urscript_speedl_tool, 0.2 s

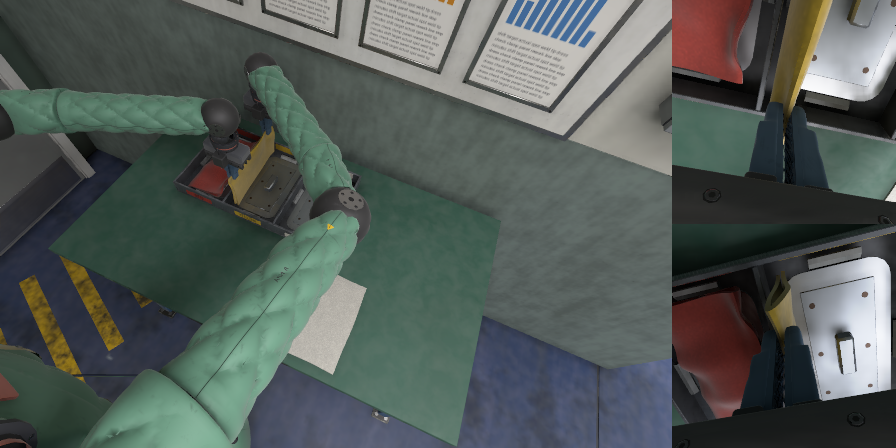R -141 790 796, -1 100 1, 92 2 -40, 4. L -218 792 616, -2 100 0, 92 2 -39, 4. Base. Camera 1735, 8 86 51, 100 -10 0

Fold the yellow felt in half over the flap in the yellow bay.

speedl(in_tool([-0.004, 0.097, 0.091, 0.47, 0.00, 0.00]), a=5) # right
rq_move(252) # right
speedl(in_tool([-0.001, 0.095, 0.091, 0.47, 0.01, 0.00]), a=5) # left
rq_move(253) # left
set_base([0.000, 0.000, 0.00])
